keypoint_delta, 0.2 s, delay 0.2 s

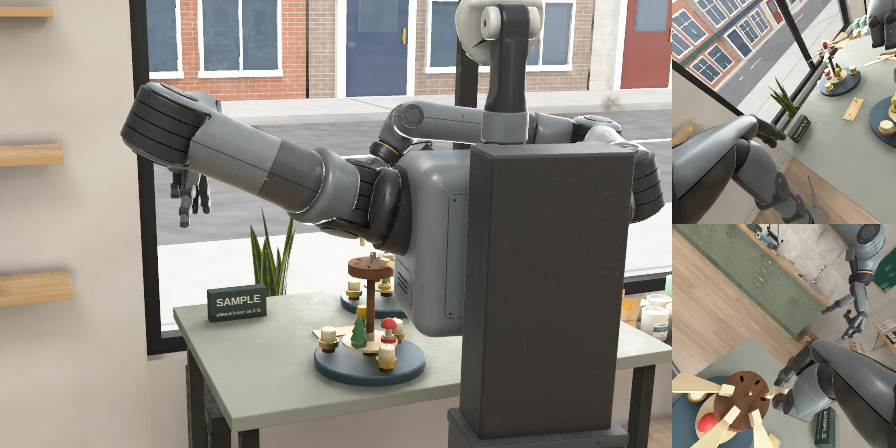R 47 400 1586, -1 100 0, -89 -1 -45, 0, tips 16 34 123, 24 56 125, 6 45 64, -13 42 57. L -262 359 1531, 1 100 0, -10 0 -100, 96, tips 17 10 123, 29 -103 124, 6 -103 124, -13 -40 66. Base. Camera 670, 0 24 97, 100 -1 0

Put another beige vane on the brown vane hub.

R495514498497500499505500502t501509497i499491497m500500500r500499500 L502499501500500500500500500t500500500i500500500m500500500r500499499 B500500500
